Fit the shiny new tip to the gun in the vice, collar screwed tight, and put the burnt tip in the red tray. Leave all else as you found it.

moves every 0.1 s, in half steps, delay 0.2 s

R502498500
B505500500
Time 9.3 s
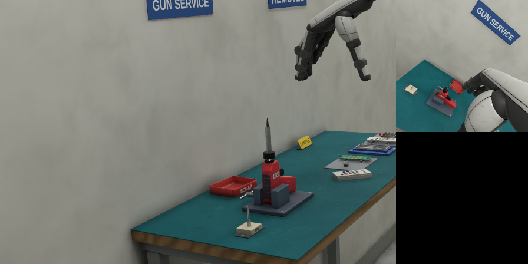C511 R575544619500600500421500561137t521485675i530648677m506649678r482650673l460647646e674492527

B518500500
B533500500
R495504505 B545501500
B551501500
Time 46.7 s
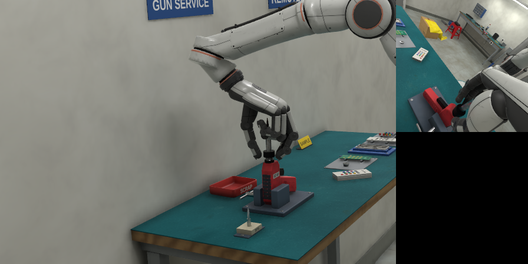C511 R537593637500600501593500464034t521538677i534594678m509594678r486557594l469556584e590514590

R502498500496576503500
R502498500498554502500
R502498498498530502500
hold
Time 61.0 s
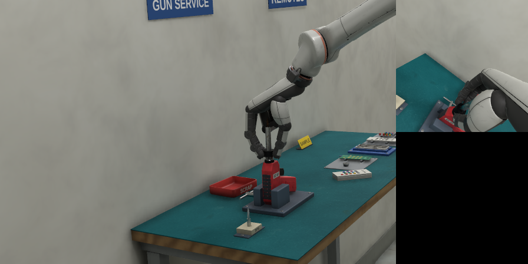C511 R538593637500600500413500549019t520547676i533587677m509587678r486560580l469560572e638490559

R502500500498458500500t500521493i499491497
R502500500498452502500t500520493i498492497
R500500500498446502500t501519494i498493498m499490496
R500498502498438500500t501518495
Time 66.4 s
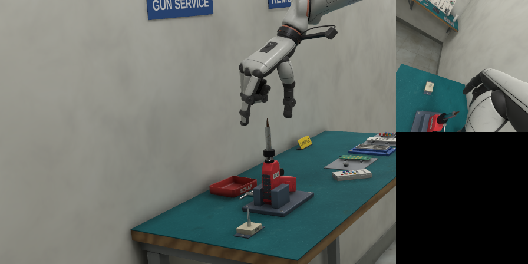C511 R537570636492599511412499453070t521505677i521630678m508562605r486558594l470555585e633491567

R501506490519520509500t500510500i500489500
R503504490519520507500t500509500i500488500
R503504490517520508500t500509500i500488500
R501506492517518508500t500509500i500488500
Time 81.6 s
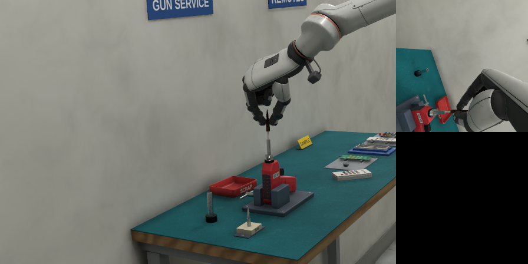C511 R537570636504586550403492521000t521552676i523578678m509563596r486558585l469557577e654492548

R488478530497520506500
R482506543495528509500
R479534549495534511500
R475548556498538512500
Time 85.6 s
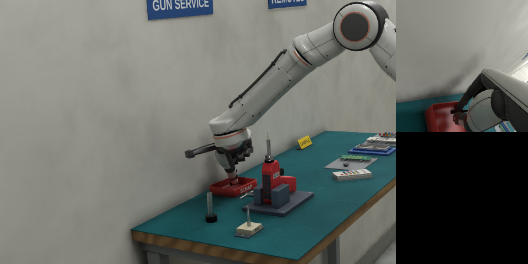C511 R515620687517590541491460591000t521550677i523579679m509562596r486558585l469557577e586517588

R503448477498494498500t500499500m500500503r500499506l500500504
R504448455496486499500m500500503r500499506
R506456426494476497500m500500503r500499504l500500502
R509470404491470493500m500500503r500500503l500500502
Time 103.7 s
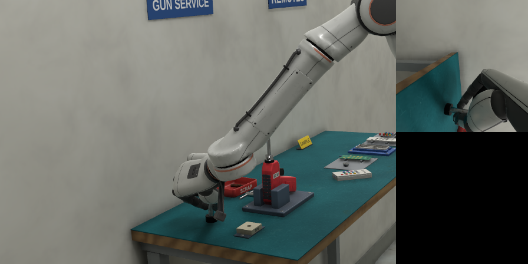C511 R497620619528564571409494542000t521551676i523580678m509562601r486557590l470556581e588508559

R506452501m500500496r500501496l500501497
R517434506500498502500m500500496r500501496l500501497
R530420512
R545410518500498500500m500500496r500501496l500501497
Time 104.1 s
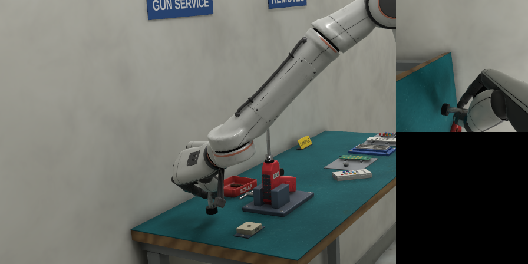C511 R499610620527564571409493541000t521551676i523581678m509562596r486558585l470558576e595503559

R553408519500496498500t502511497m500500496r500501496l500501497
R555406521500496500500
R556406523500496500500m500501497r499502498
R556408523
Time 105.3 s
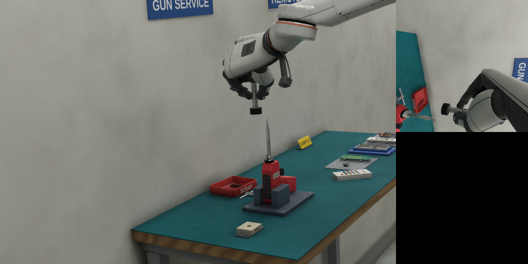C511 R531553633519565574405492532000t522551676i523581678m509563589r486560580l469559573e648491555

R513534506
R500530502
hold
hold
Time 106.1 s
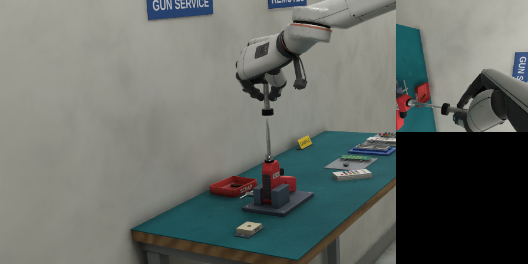C511 R537557635519565574405493531000t522551676i523581678m509563589r485560580l469559573e654491553

R498526502
R496526503500498500500
R496526503
R498524502
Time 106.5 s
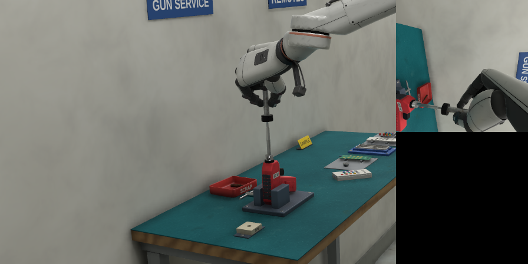C511 R536562635519565574405493531000t522551676i523581678m509563589r485560580l469559573e652491553

R500522500
R500518500
R504510499
R506502499
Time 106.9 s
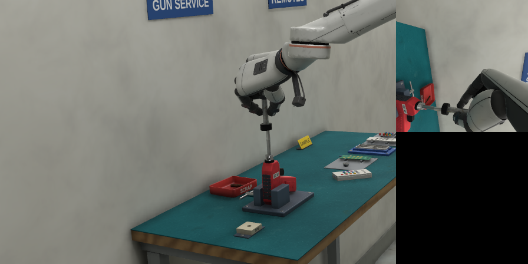C511 R536567636519565574405493531000t522551676i523581678m509563589r485560580l469559573e650491554

R508500499
R508502499
R510502499
R508502499
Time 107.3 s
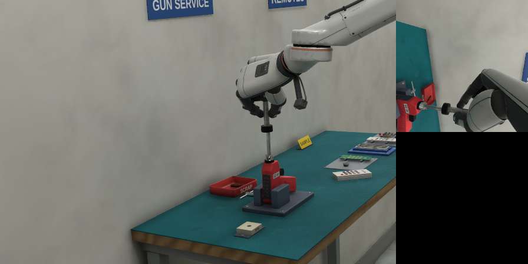C511 R537568635519565574405493530000t521551676i523581678m509563589r485560580l469559573e651491553

R502500500
R496500503
R492502503
R492502503
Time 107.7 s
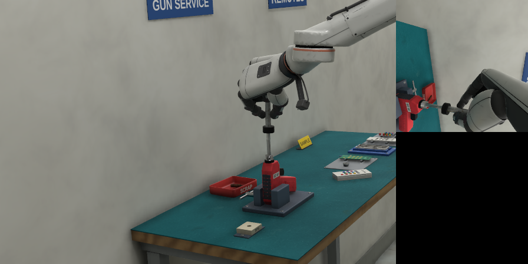C511 R537568635519565574405493530000t522551676i523581678m509563589r485560580l469559573e652491553

R498502500
R504500499t503511497m500501500r500501499
R506500499
hold
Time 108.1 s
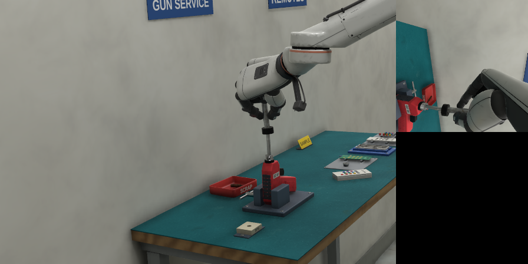C511 R536569635519565574405493531000t522551676i523581678m509564589r486560580l469559573e650491554

hold
hold
R502512500
R502524500
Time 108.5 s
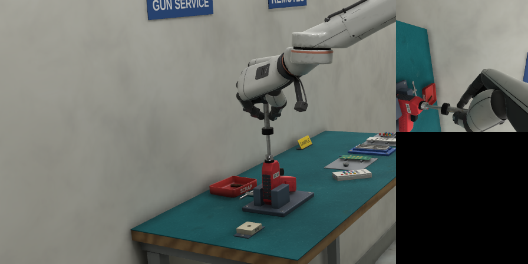C511 R537569635519565574405493530000t523551676i523581678m509564589r486561580l469559572e650491554

R502528500
R502520502
R502516500
R502512500
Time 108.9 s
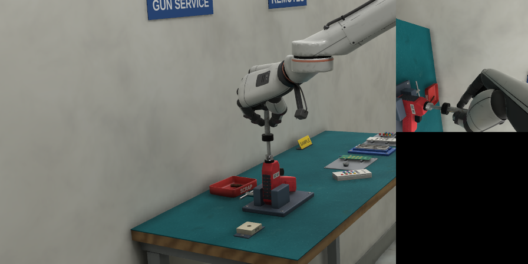C511 R537574635519565574405493531000t523551676i523581678m509564589r486561580l469559572e649491554

R502508500
hold
hold
hold
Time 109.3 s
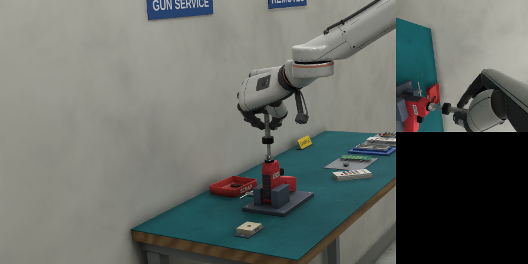C511 R537575635519564574405493530000t522552676i523581678m509564589r486561580l469559572e648491554

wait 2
R500500502500502500500
R498496502
R498496502
hold
R500500502
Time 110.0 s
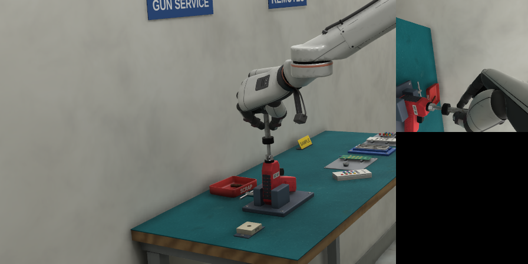C511 R536575635520564574405493531000t522551676i523581678m509564589r486561580l469559572e647491555

R500502502
hold
R502500500
R504500499
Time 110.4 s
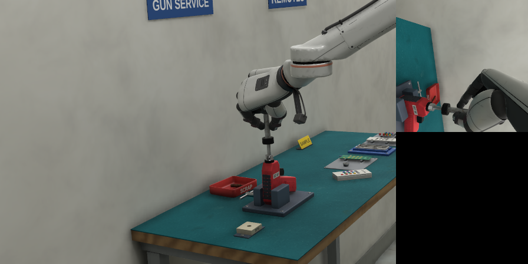C511 R536575636520564574405493531000t522551676i523580678m509564589r486561580l469559572e647491555

R506500499
R506500499
R506500499
R502500500
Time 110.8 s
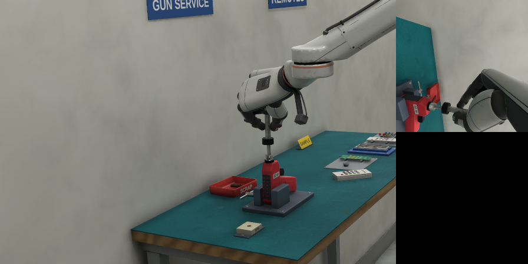C511 R537576635519564574405493531000t523551676i523581678m509564589r486561580l469559572e648491554

R498500500
hold
R498500502
R498500502
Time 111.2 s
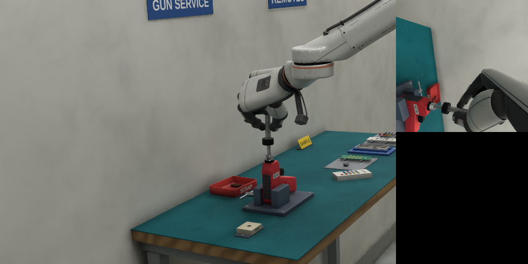C511 R537576635519564574405493531000t523551676i523581678m509564589r486561580l469559572e648491554

R498500502
R500500500
R502500500
R504502499
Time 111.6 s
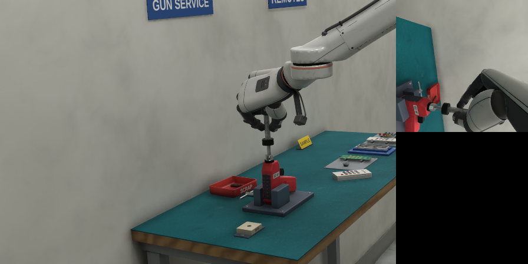C511 R537576636520564574405493531000t523551676i523581678m509564589r486561580l469559572e647491555

hold
hold
hold
hold
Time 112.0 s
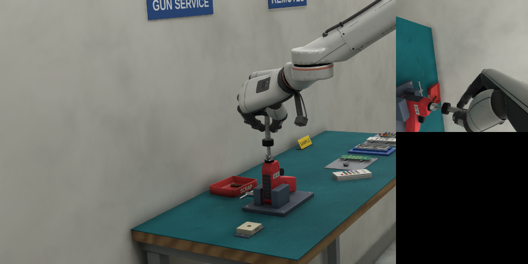C511 R537577635519564574405493531000t523551676i523581678m509564589r486561580l469559572e647491555

R500516500
R500530500
R502534500
R502528500
R502520500t500511497
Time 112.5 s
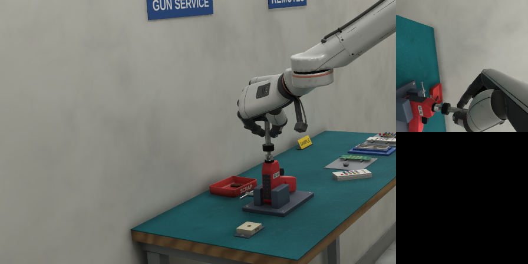C511 R537581636520564574405493532000t523551676i523581678m509564589r486561580l469559572e645490555

R502514500
R502508500
hold
hold
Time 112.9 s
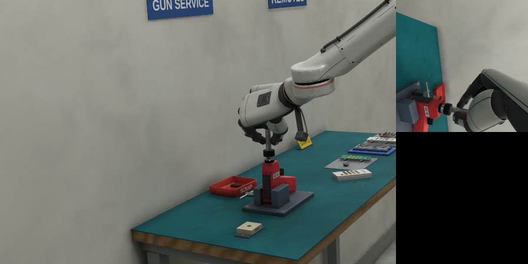C511 R537585635519564574405493531000t522551677i523581678m509564589r486561580l469559572e643490556

Rt502508497i501492497
R502500500500498500500t500503499i500497499
Rt500499500i500501500
R500498500t500499500i500501500
R499488490t500498500i500502500
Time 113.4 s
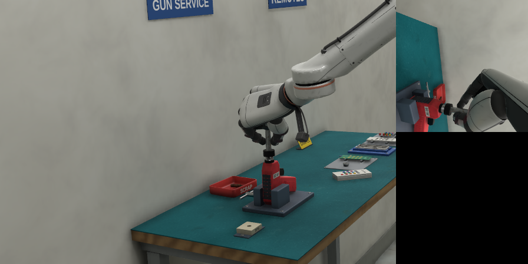C511 R537585635519564574405493530002t521550676i523582678m509564589r486561580l469559572e643490556

R497476480496498501500t500498500i500502500
R500462482486492502500t500496500i499505500m500499502r500499502l500499502
R501452492478486503500t500497500m500501505r500496504l501497504
R504454499476484503500i499503500m500499507r500497508l501497508
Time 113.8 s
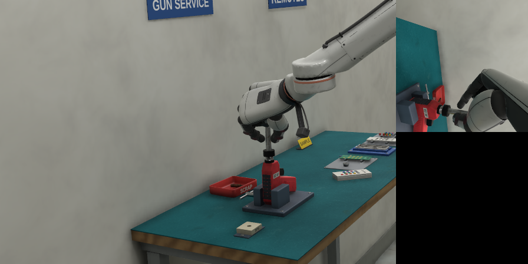C511 R536582632518566573405493529005t521548677i523583678m509564589r486561580l469559572e645490555

R503462504478484503500m500498511r500499506l501499505
R503468504480486503500r500500504l501500503
R503472506482488502500m499501505r500500503l501500502
R505476505484488502500m499500503r500500503l500500502
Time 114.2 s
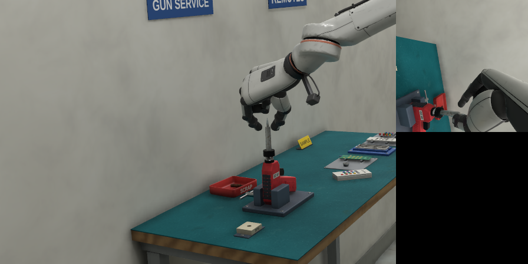C511 R536573631508578562402496517008t521546676i522588678m509562601r486558588l469556579e655492550

R505482507482488500500m500500503r500500503l500500502
R503484510482488500500r500500503l500500503
R503484510482488498500m500500502r500500503
R506486511480486499500r500500503l501500502
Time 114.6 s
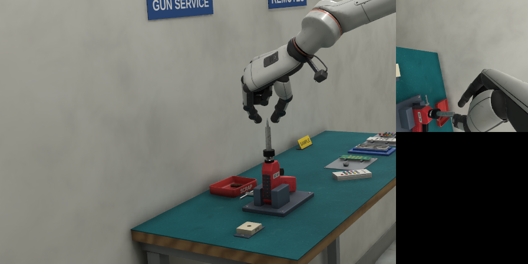C511 R536569633502585552400497509008t521546676i522587678m509562604r486557591l469556582e655492548

R504488518475484497500l501500501
R505488522473482498500
R505490520473482498500
R505492520475482495500
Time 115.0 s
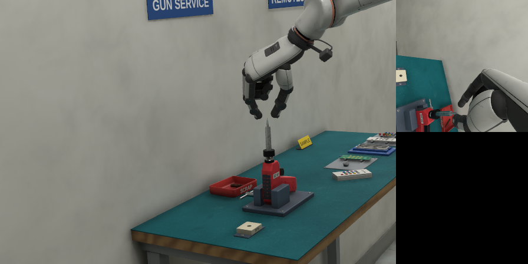C511 R537567635498593538400499497008t521546676i522587678m509562605r486557594l470556584e648491550

R502496514483488496500
hold
hold
hold
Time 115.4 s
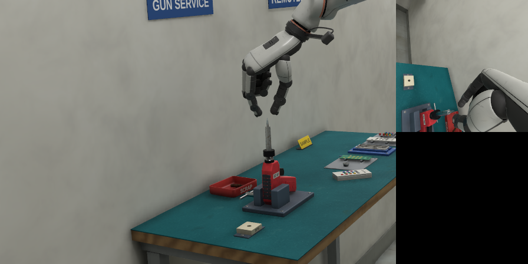C511 R537566637497597526401500488008t521546676i522587678m509562605r486557594l470556584e642490555

R502498500
hold
Ri500501500
Rt500491502i500512502m499500508
Rt499471504i501530504m498507535
Rt500452501i504542502m498541563
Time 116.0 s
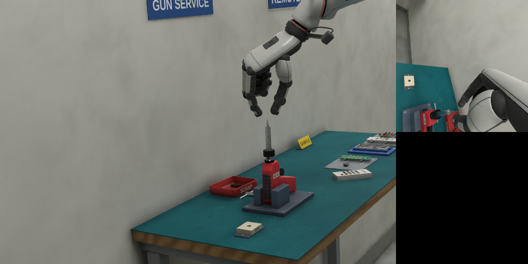C511 R537566637497596526401500488010t521544677i522590679m509562607r486557594l470556584e642490555

Rt500450497i508544498m501576561
Rt501465495i505532495m502570535
Ri504518496m501547510
Ri504507498m501521500
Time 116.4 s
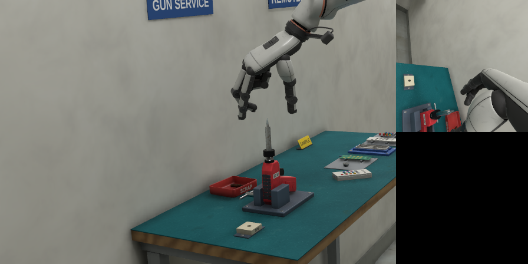C511 R537566637497596526401500488124t521490677i530641679m508628678r486557594l470556584e642490555

hold
R502500500498496500500t500503501i502496501m500495499
R502502502494488499500t500509501i501491500m500489499
R503504504490480499500t500511501i501490500m500488500
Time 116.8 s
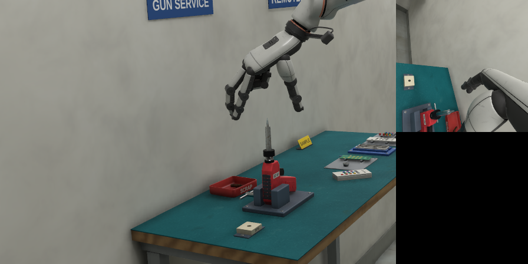C511 R537566637497597526401500488137t522485675i533646678m509648678r486557594l470556584e642490555

R503508504486470498500t500512500m500489500
R503510504483464494500t500511500i500493499m500487500
R501512506483462492500t500512500i500489500m500488500
R501512504483462492500t500513500i500489500m500488500
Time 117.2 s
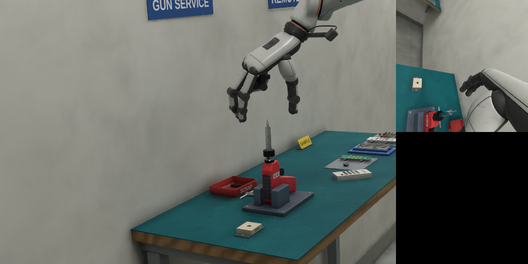C511 R537567637495599516406500467111t522500677i534634678m509630678r486557594l470556584e635491564

R501512504483464492500t500512500i500488500m500488500
R501512504485464492500t500511500i500489500m500488500
R500518502489466491500t500510500i500489500m500488500
R500524500493466493500t500510500i500488500m500488500
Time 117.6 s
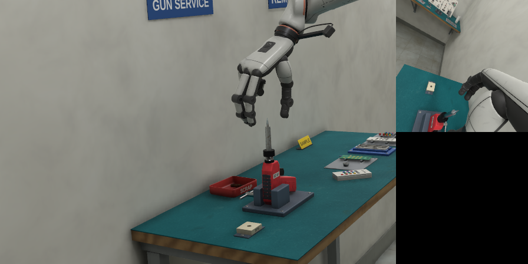C511 R537570637496600505417500444084t522513677i534620678m509617678r486557594l470556584e627493574

R500526500495468497500t500510500i500488500m500488500
R502526500498470498500t500509500i500488500m500488500
R502528498498470498500t500509500i500487500m500495500
R502526498500472498500t500510500i500494500m500495500
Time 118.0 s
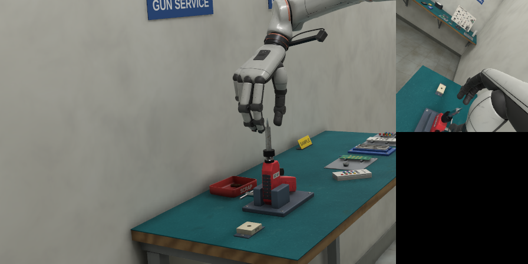C511 R537576637499600500436500423054t522527677i534604678m509600678r486557594l470556584e618498586

R502526500500474498500t500510500i500494500m500497500
R502524500500474500500t500502499i500498499m500496499r500500499
R502522500500476500500t500499500i500498500m500499500r500499500
R502520498500478500500t500499500i500499500
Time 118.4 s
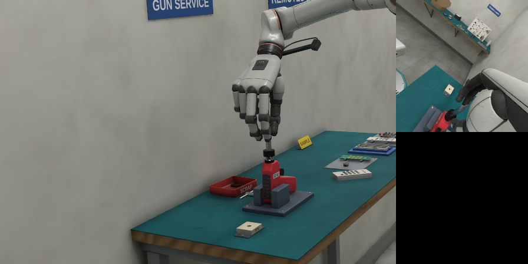C511 R537582637500600500453500412037t522537677i534595678m509594678r486557594l470556584e613502590

R502518498500482500500t500505500i500498500m500499500r500500499l500500499
R502516500500488498500t500501500i500499500m500500501r500501500l501500500
R502512500500492498500t500501500m500499500l500500501
R502512500500494500500t500501500i500501500m500501500r500500501l500500501
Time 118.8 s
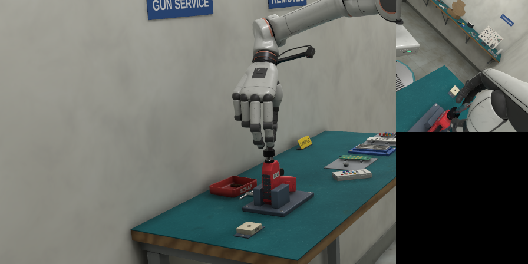C511 R537586637500600500466500406034t522538676i534593678m509594678r486557593l470556584e610504593

R502510498
R502508498
R502506500
R502506500
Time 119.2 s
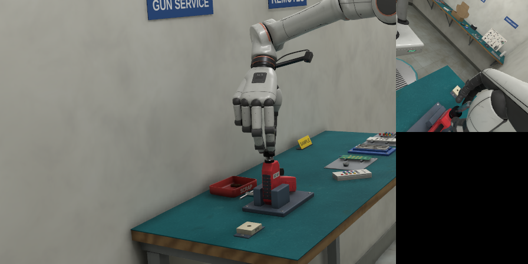C511 R537588637500600500468500405035t522538676i534594678m509594678r486557594l470556585e609505594

R502506500
R502506498
R502506498
R502504500
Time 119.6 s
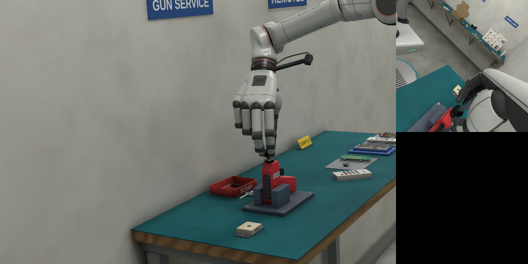C511 R537590637500600500468500405035t522539676i534594678m509595678r486557594l470556585e609505594

R502504500
R502504500
R502504500
R502502500
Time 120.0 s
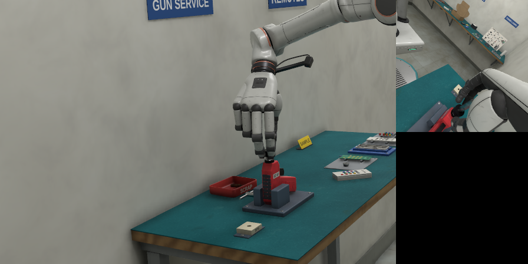C511 R537592637500600500468500405035t522539676i534594678m509595678r486557594l470556585e608505594

R502502500
R502502498
hold
hold
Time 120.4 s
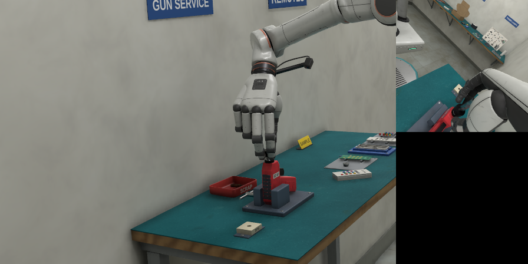C511 R537592637500600500468500405035t522539676i534594678m509595678r486557594l470556585e608505594

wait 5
R502498498t499503500i500496500m500496500
Rt499504500i500495500m500495500
Rt500504500i500495500
Rt500504500i500495500m500495500
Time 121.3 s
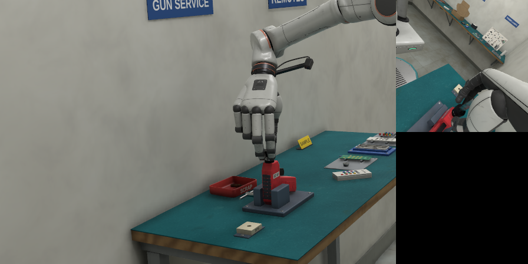C511 R537592637500600500468500405029t521541676i534591678m509592678r486557594l470556585e608505594

R502498498500502500500t500504500i500496500m500496500
Rt500502500i500499500m500499500
R500498500500504500500t501511497i499496498m500497498r500500497l501500498
R500498500500510500500t503523492i498491496m499492495r500500496l501500496
